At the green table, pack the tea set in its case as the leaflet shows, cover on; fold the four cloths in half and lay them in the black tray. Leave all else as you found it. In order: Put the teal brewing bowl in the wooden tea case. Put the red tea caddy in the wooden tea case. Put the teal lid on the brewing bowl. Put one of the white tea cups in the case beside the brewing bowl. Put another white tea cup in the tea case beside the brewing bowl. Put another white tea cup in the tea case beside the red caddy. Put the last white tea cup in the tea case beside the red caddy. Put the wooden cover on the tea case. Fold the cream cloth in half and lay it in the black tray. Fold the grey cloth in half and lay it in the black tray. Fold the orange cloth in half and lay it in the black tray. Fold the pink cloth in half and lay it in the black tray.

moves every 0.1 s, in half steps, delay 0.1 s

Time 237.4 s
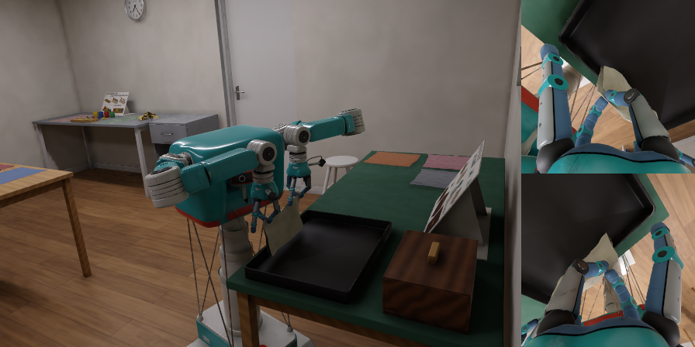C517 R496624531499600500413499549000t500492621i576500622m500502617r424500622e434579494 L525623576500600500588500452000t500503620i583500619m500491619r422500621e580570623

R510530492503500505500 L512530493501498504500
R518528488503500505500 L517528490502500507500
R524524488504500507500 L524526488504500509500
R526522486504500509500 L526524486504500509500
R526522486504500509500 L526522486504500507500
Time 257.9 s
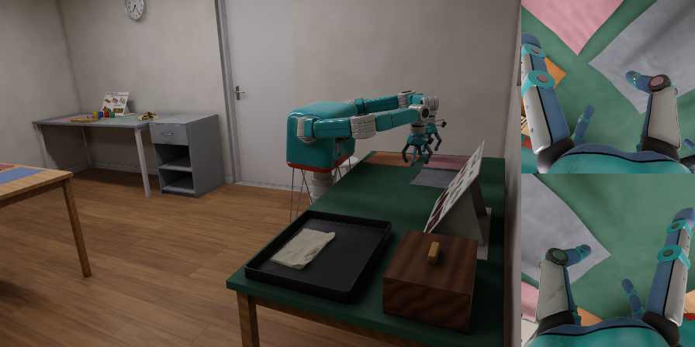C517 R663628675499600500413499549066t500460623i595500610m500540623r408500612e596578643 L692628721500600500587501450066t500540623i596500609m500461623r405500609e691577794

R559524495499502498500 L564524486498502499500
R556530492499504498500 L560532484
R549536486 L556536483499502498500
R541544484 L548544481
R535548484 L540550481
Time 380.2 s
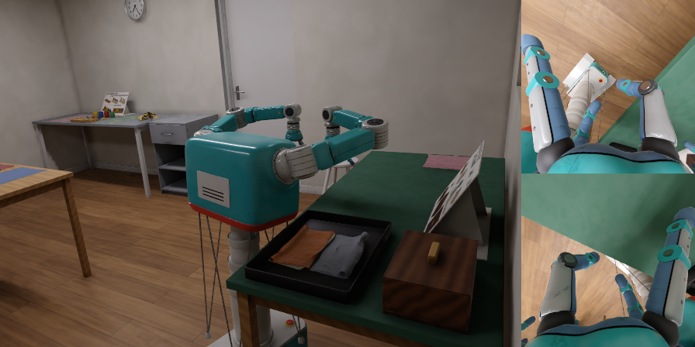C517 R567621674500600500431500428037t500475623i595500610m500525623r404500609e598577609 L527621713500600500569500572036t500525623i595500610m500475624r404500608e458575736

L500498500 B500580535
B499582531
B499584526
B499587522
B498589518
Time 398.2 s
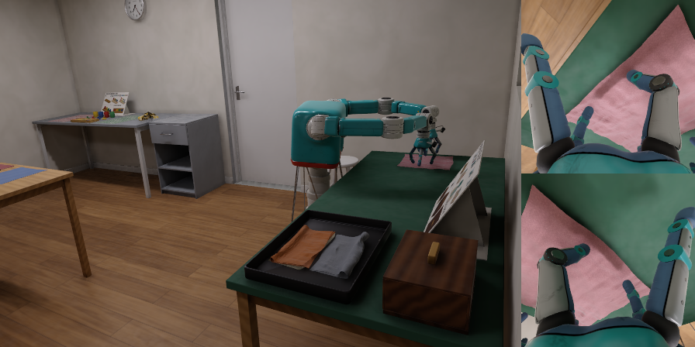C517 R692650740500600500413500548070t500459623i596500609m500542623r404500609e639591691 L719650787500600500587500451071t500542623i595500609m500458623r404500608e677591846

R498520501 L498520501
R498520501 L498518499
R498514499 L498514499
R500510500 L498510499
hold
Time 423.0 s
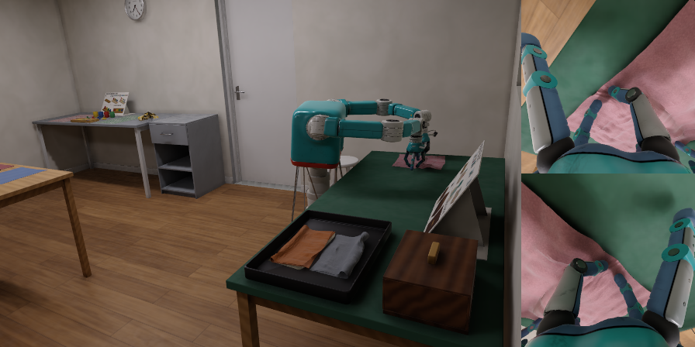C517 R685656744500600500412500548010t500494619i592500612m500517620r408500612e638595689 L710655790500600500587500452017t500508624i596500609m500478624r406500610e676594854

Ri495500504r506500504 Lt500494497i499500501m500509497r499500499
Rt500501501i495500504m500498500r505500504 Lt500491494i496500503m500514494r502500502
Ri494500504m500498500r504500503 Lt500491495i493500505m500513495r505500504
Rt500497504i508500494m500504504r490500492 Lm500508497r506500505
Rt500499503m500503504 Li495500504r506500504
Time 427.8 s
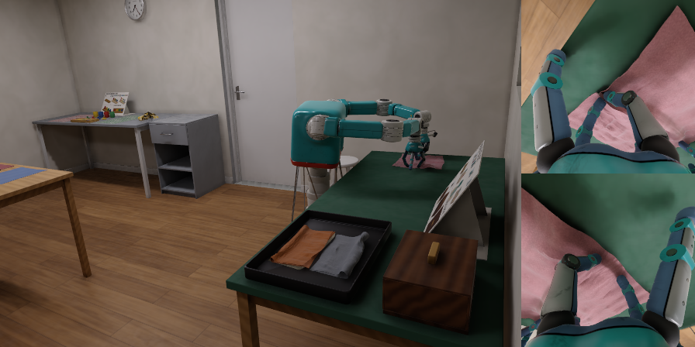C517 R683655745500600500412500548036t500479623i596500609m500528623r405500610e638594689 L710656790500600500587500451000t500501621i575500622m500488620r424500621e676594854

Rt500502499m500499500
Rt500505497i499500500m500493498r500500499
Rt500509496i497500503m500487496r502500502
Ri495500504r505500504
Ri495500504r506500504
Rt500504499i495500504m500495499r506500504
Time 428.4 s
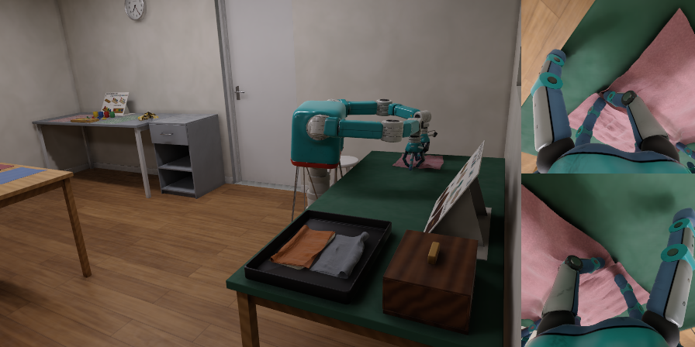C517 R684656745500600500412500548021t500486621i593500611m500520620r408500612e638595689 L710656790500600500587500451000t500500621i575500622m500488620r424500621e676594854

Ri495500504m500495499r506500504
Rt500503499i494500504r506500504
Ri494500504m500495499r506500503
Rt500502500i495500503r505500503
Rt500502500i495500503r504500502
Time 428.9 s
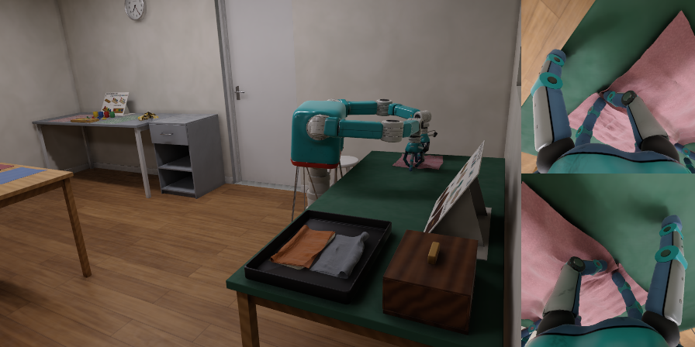C517 R683656745500600500412500548014t500489619i585500617m500517620r418500619e638595689 L710656790500600500587500451000t500501621i575500622m500488620r424500621e676594855

Rt500502500i495500503m500496499r505500502
Rt500502500m500496499r503500502
Rt500502500m500496499r503500501
Rt500502500
Rt500503500m500497500
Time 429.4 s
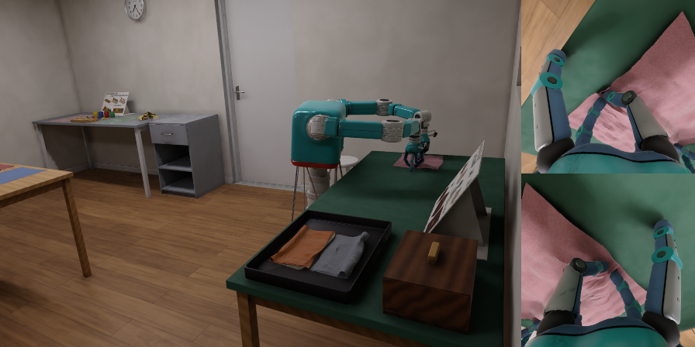C517 R684656745500600500412500548007t500492620i579500621m500512619r423500621e638595689 L710656790500600500587500451000t500500621i575500622m500488620r424500621e676594854

Rr502500501
Rt500503499m500497499
Rt500504498m500495498
Rt500513493i502500499m500483490r497500499
Rt500521484m500472477
Rt500524480i501500499m500469472r499500499
Rt500524479r501500500
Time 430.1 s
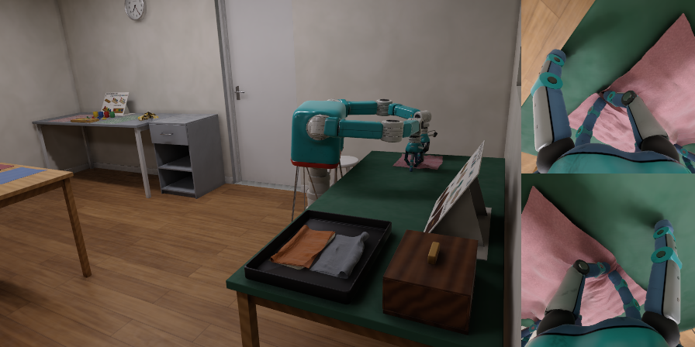C517 R684656745500600500412500548001t500495620i580500620m500509618r421500621e638595689 L710656790500600500587500451000t500500621i575500622m500488620r424500621e676594854

Rt500523480i499500500r502500501
Ri498500501r502500501
Ri497500502
Ri497500502
Ri498500501
R496492501i500500499 L498488501
R496478501i501500499 L498474501
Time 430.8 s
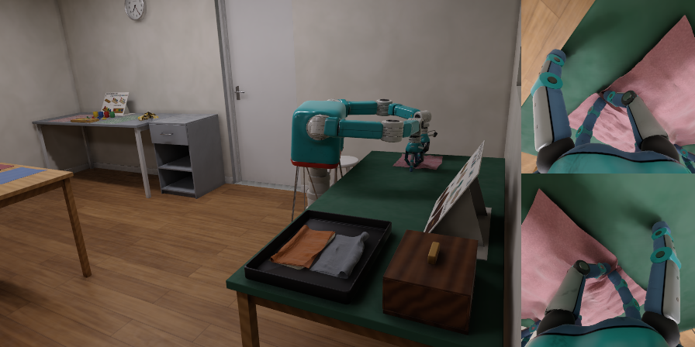C517 R684656745500600500412500548000t500496619i577500622m500509618r423500621e638594689 L710656790500600500587500451000t500501621i575500622m500488620r424500621e676594855

R498462501t500523480i499500500 L498458499
R498450501r501500500 L498446499
R498442501 L500440500
R498442501 L498438499
R498444499 L496438501500498500500
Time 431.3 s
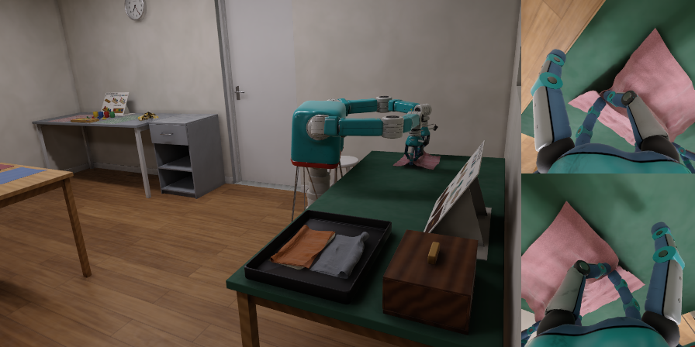C517 R683646745500600500412500548000t500496619i576500621m500509618r425500622e638589688 L710645790500600500587500451000t500501621i575500622m500488620r424500621e676589855

R497444497500498500500 L492440500500496500500
R495442497500494500500 L486442496500494500500
R491444494500494500500 L483442495500494500500
R491444494500494500500 L480444497500492500500
R490446491500494500500 L478444496500490500500
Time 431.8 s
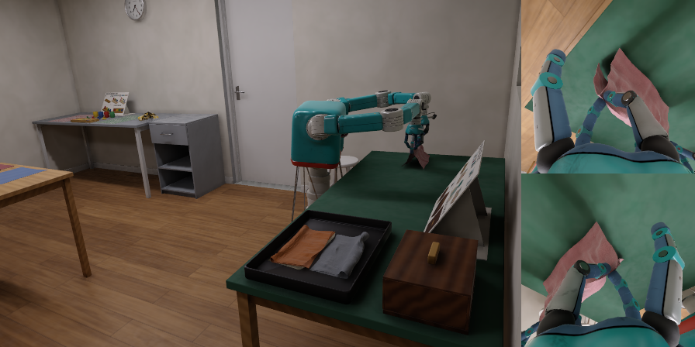C517 R683631744500600500411500545000t500496619i576500622m500509618r425500622e638581687 L708629789500600500589500455000t500501621i575500622m500488620r424500621e676581855

R488446489500490500500 L473446493500488500500
R485448486500488500500 L469448492500488500500
R484450483500486500500 L465452493502488501500
R482450483500486500500 L463454492502488501500
R480450480500486500500 L459456489500488500500
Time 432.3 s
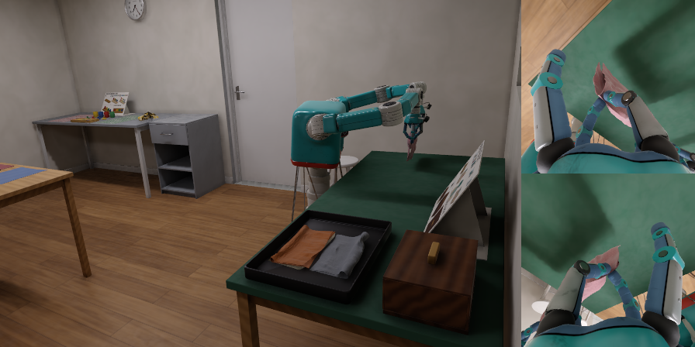C517 R680617741500600500407500536000t500496619i576500622m500509618r425500622e635574684 L701615788500600500594500465000t500501621i575500622m500488620r424500621e675573855

R479452478500486500500 L457460489500488500500
R480462480500490500500e484472481 L461468490500490500500
R485472486500492500500e483466485 L469476492499492502500
R492482492 L480484497
hold
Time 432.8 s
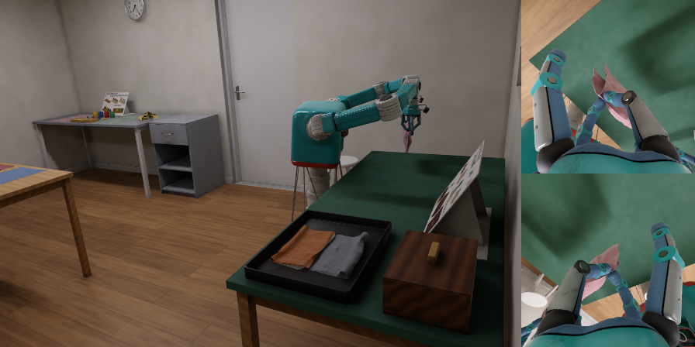C517 R675606735500600500403500525000t500496619i576500622m500509618r425500622e631566679 L691606785500600500597500475000t500501621i575500622m500488620r424500621e674568854

R498498499
L500498500
hold
hold
hold
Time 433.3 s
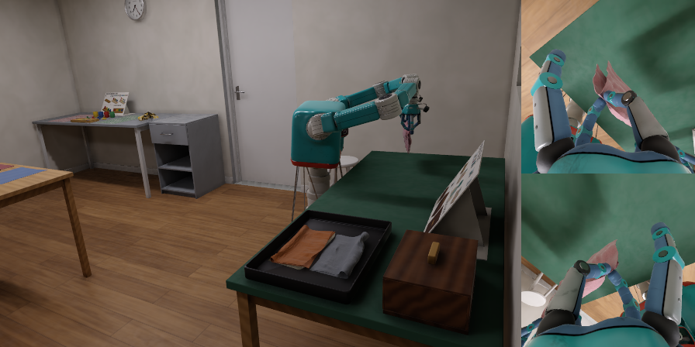C517 R675605735500600500403500525000t500496619i576500622m500509618r425500622e631566679 L690605785499600500597501475000t500501621i575500622m500488620r424500621e674568854

L498498499501500498500
hold
hold
hold
hold
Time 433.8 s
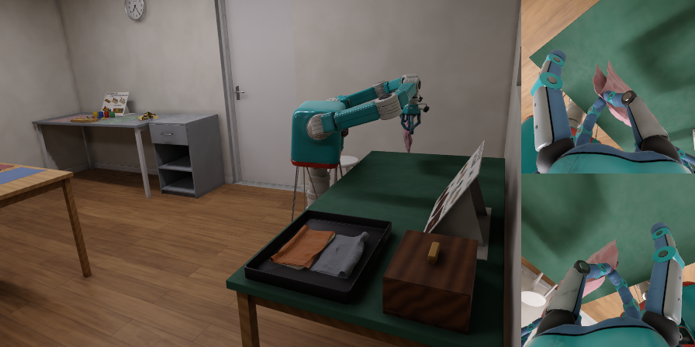C517 R675605735500600500403500525000t500496619i576500622m500509618r425500622e631566679 L690605785500600500597500475000t500501621i575500622m500488620r424500621e674567854

hold
hold
hold
hold
hold
hold
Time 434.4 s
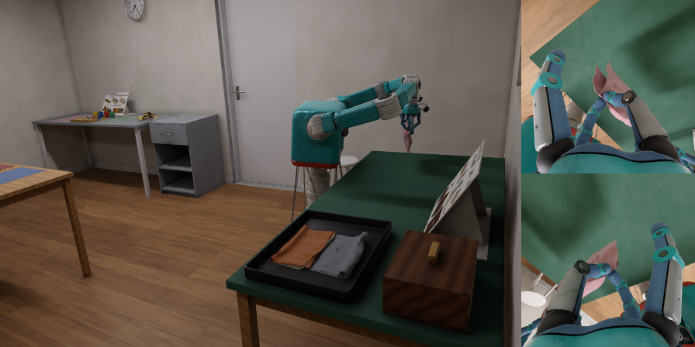C517 R675605735500600500403500525000t500496619i576500622m500509618r425500622e631566679 L690605785500600500597500475000t500501621i575500622m500488620r424500621e674567854

hold
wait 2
B498500500
B488500500
B474500500
B466500500
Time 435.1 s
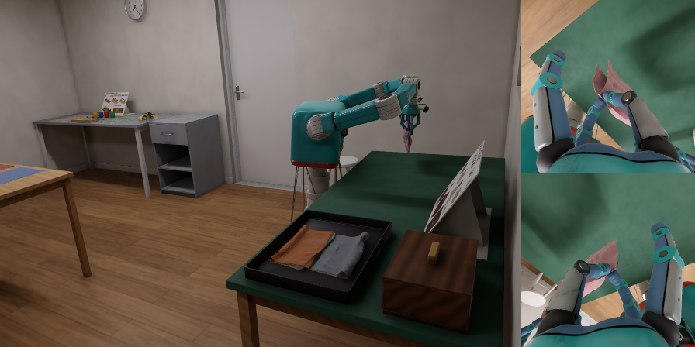C517 R673606735500600500403500525000t500496619i576500622m500509618r425500622e628566679 L689606785500600500597500475000t500501621i575500622m500488620r424500621e671567855

B468500500
B480500500
B492500498
B498500495
B499500489
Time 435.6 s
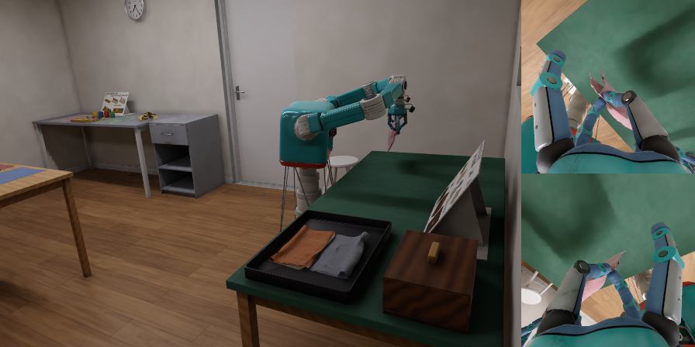C517 R660605739500600500403500525000t500496619i576500622m500509618r425500622e616566682 L675605789500600500597500475000t500501621i575500622m500488620r424500621e659567858

B500500482
B500499476
R499498498 B500498471
B500497467
B500496463
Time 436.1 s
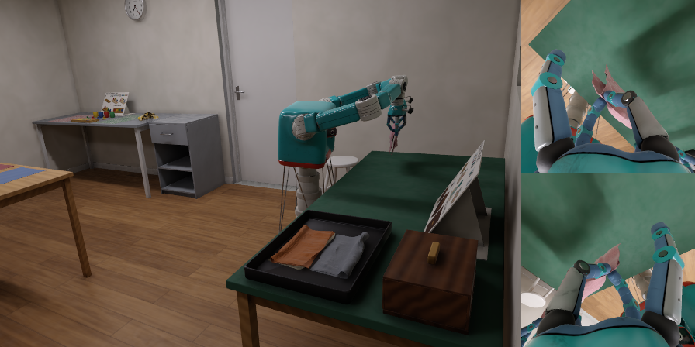C517 R656606732500600500405500532000t500496619i576500622m500509618r425500622e608566679 L675605781500600500595500468000t500501621i575500622m500488620r424500621e664567851

B499495458
L499498498 B499493453
B499491448
B499489445
B499487442
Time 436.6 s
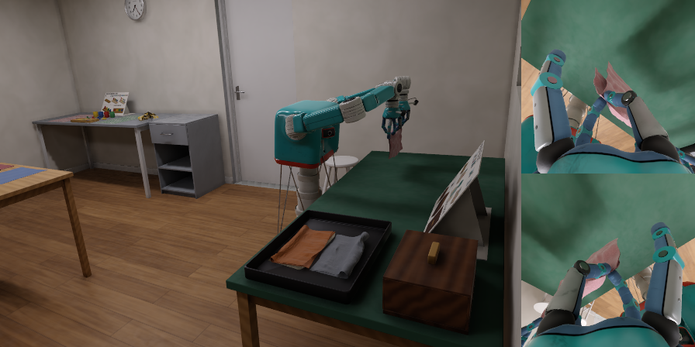C517 R644605715500600500413500549000t500496619i576500622m500509618r425500622e585566672 L672605759500600500587500451000t500501621i575500622m500488620r424500621e676568828

B498485438
R499498498 B498482436
B498480429
L499498498 B499477427
B500475423
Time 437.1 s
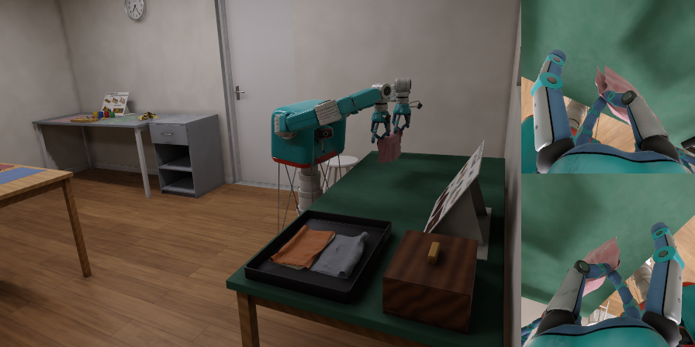C517 R627605699500600500426500567000t500496619i576500622m500509618r425500622e562566670 L664605736500600500574500433000t500501621i575500622m500488620r424500621e682568805

R498496499 B501472423
B501469423
B503466420
B504463420
L497498497 B505460431
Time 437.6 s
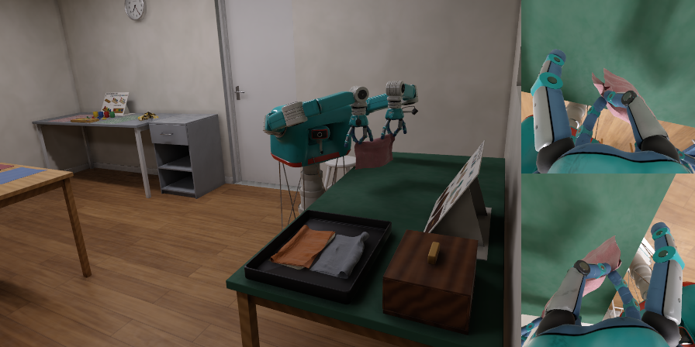C517 R597605684500600500451500587000t500496619i576500622m500509618r425500622e526566676 L644605707500600500549500413000t500500621i575500622m500488620r424500621e683568766

B504457440
B504453441
B503451439
B502448438
B502445441
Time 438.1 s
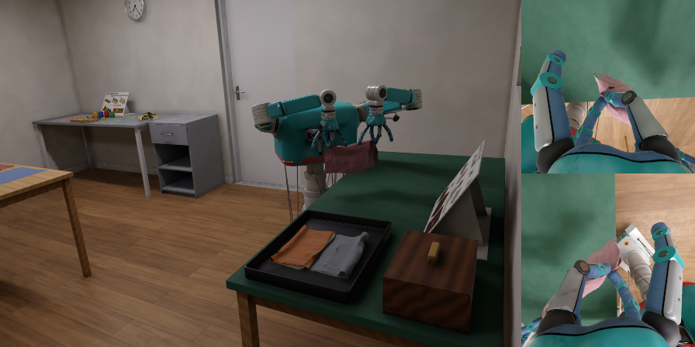C517 R563605675500600500482500598000t500496619i576500622m500509618r425500622e494566691 L615605681500600500518500402000t500500621i575500622m500488620r424500621e672567725

B503442445
B502439447
B501437448
R499498502 B501433452
B501430456
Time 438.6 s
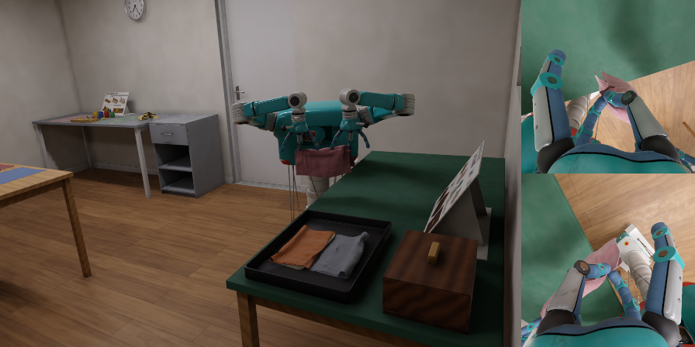C517 R530605677500600500515500599000t500496619i576500622m500509618r425500622e467566716 L581605666500600500485500401000t500500621i575500622m500489620r424500621e646567687

B501428457
B500426460
B500423466
B499420471
B499418474
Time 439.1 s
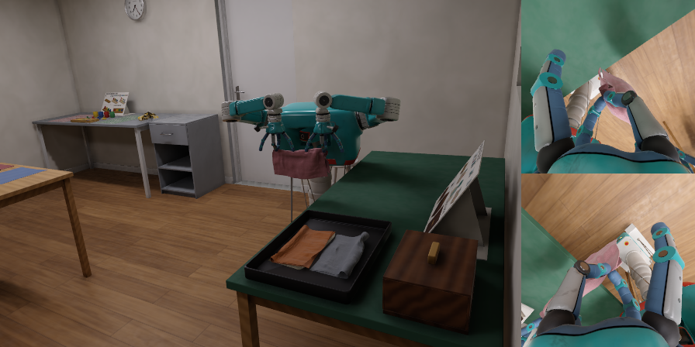C517 R508605682500600500536500593000t500496619i576500622m500509618r425500622e457566732 L556605661500600500464500407000t500500621i575500622m500489620r424500621e627567670

B498416478
B498414483
B498412489
B497411494
B496409499
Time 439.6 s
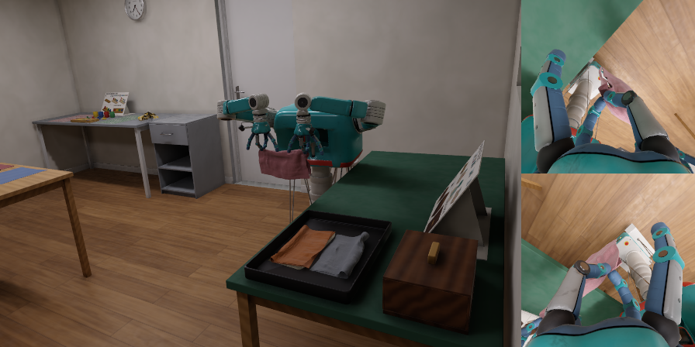C517 R492606689500600500551500586000t500496619i576500622m500509618r425500622e450566747 L536606661500600500449500414000t500500621i575500622m500489620r424500621e607567657

B496409496
B494411470
B496412466
B499411474
B508409504
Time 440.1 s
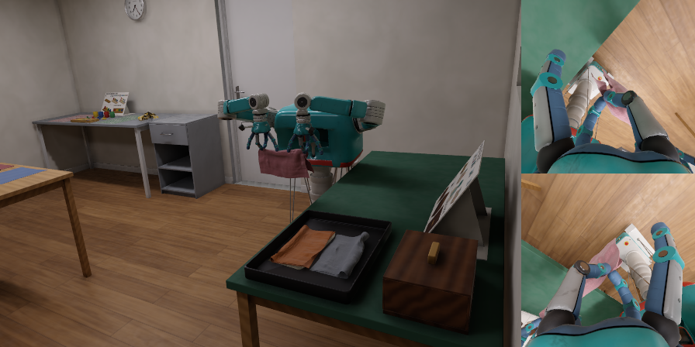C517 R489605694500600500555500584000t500496619i576500622m500509618r425500622e449566754 L531605663500600500445500416000t500500621i575500622m500489620r424500621e601567655

B514408522
R504496499 B518408523
L501496504 B524409523
R500498500 B532409523
B539410523
